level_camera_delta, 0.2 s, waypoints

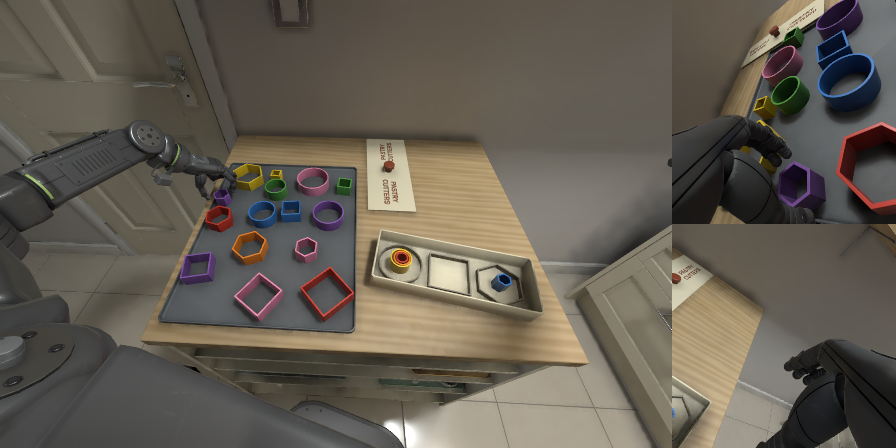R 409 207 223, 0 100 0, 32 0 95, 81, tips 13 -10 103, 18 89 104, 3 90 105, -11 90 102, -24 88 86. L -299 487 506, 0 100 0, -84 0 -54, 50, tips 12 -8 105, 20 -70 105, 5 -71 105, -8 -34 55, -18 -33 50. Base. Head 18 51. Camera 528, 0 77 63, 100 0 0

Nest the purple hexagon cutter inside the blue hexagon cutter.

R500500500500500500500 L500512500500501500499t500500500i500500500m500500500r500500500l500500500 B500500500
